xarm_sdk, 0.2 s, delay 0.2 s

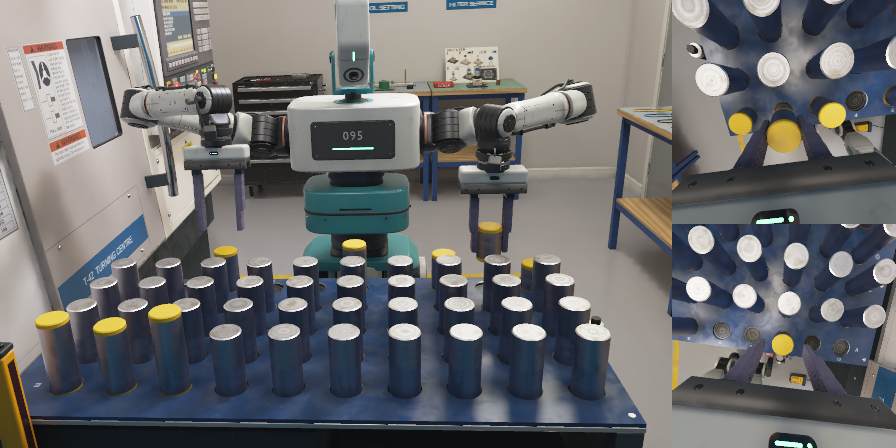R 419 -268 151, 16 0 -99, 0 -100 0, 70. L 416 291 96, 0 -1 -100, 0 -100 1, 50. Camera 1624 85 579, -94 -9 -34, -8 100 -4
right.set_servo_cartesian([418.7, -267.9, 151.0, -179.9, -9.4, 0.0])
right.set_gripper_position(463)
left.set_servo_cartesian([416.0, 290.8, 95.6, 179.6, 0.2, 0.1])
left.set_gripper_position(330)

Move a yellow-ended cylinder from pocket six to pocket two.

right.set_servo_cartesian([418.7, -267.6, 123.0, -179.9, -9.9, 0.0])
left.set_servo_cartesian([415.6, 291.6, 65.7, 179.8, 0.2, 0.1])
left.set_gripper_position(237)
